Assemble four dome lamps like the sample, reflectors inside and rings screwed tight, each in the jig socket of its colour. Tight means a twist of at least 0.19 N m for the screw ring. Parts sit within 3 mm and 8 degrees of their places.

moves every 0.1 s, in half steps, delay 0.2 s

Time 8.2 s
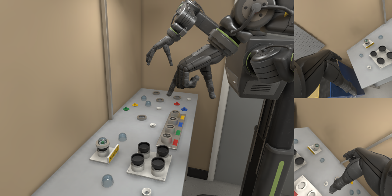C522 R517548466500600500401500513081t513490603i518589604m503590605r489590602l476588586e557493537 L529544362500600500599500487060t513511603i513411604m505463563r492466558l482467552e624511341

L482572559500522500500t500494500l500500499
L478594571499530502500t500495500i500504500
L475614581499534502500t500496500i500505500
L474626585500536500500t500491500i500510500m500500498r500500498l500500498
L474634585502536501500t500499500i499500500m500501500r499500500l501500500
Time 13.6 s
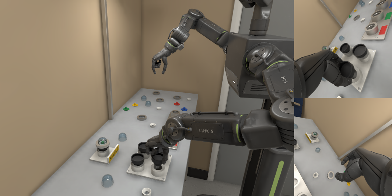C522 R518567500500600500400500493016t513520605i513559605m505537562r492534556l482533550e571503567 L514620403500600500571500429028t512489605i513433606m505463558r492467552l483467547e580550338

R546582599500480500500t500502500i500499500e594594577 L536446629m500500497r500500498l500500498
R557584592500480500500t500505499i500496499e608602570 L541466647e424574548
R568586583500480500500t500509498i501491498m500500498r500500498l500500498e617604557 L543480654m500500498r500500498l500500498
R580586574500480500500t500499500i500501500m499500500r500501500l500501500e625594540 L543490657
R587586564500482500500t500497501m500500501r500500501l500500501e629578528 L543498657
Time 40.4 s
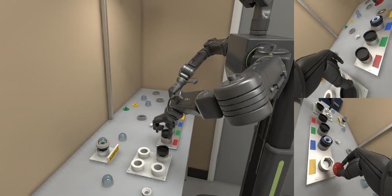C522 R544618525500600500414500450001t513530604i513550605m505537554r492533549l482533544e608546591 L520616432500600500570500429037t512495604i513427605m505463562r491466555l482467548e556542349

R465484345 L468518382
R464488347r499501499l500501499 L468522382
R466494348 L467524383
R468498355e386542378 L471528389
R471504364e404532377 L472528397
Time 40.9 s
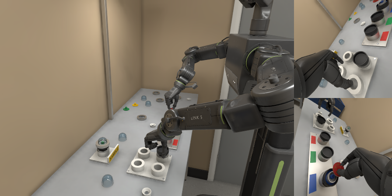C522 R536614492500600500413500450002t513530604i513550605m505538552r492535548l482534543e575558576 L512620406500600501570500429037t512495604i513427605m505463562r491466556l482467549e571540340

R475510382 L477530411
R479514400 L479530427
R484516424 L486528445
R488518442 L490524460
R493516462 L495516474
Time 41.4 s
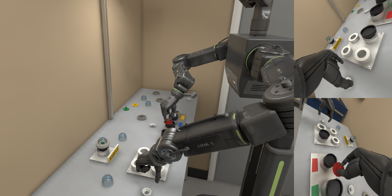C522 R529616463500600500413500450002t513530604i513550605m505538552r491535547l482535543e555566551 L506627384500600501570500429037t512495604i513427605m505463562r491466556l482467549e575541339

R497512478 L498510486
L500504493
hold
hold
hold
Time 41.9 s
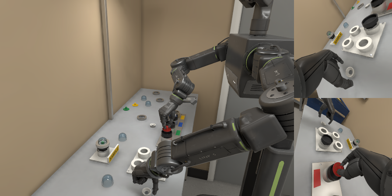C522 R527619454500600500413500450002t513530604i513550605m505538552r491535547l482535543e552569542 L504631378500600500570500429037t512495604i513427605m505463562r491466556l482467549e574542339

hold
hold
R502500504 L502498504
R502500507 L502498507
hold
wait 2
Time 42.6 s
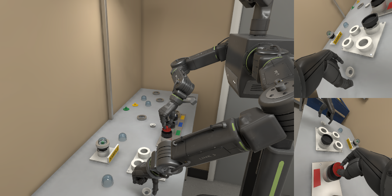C522 R527619455500600500413500450002t513530604i513550605m505538552r491535547l482535543e552569542 L504631378500600500570500429037t512495604i513427605m505463562r491466556l482467549e574542339

hold
R503508502 L502508504t500496500i500505500
R506518505 L499520504i500506500
R506524505 L499526504t500496500
R505522504 L500526503t500496500i500504500
R503518502 L502520501t500496500
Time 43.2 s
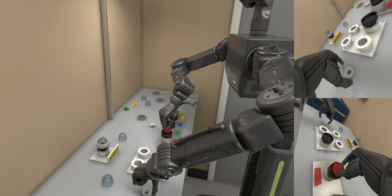C522 R527621455500600500413500450002t513530604i513550605m505538552r491535547l482535543e553570543 L504633379500600500570500429031t512492605i513432605m505463562r491466556l482467549e573543340

R502512501 L502514501t500496500
R502506501 Lt500496500i500505500r500500499
Lt500499500i500501500r500501500
L503498502t500499500i500499500
hold
